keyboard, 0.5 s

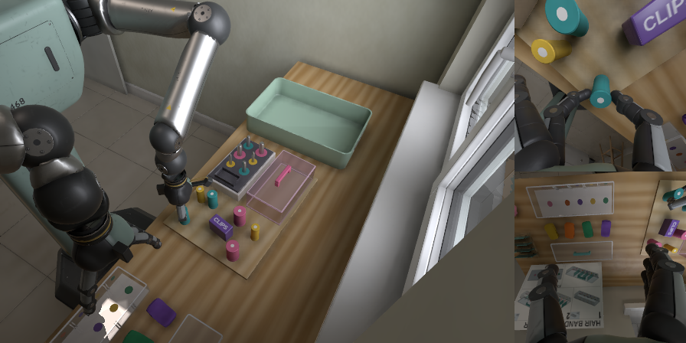R -225 587 250, 0 100 0, 47 0 88, 126, tips 0 -75 145, 23 74 147, 0 74 147, -23 74 147. L -189 852 552, -1 100 2, 20 2 -98, 27, tips 0 24 145, 23 -102 130, 0 -21 147, -23 -102 130. Base. Camera 923, 3 77 64, 100 -4 0

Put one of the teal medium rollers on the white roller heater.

L> d1 r13 w2 x16 thumb 0 -4 -2 index 0 9 7 middle 0 5 -3 ring 0 9 7
